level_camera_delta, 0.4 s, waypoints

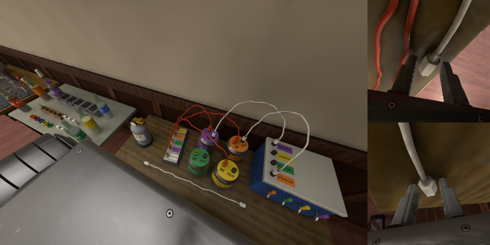R 507 871 -193, 63 77 2, -4 0 100, 31. L -107 871 28, -41 91 10, -22 0 -98, 35. Base. Camera 1610, 0 77 64, 100 0 0

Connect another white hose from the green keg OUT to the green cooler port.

R499500500500500500469 L500500500500500500465 B500500500
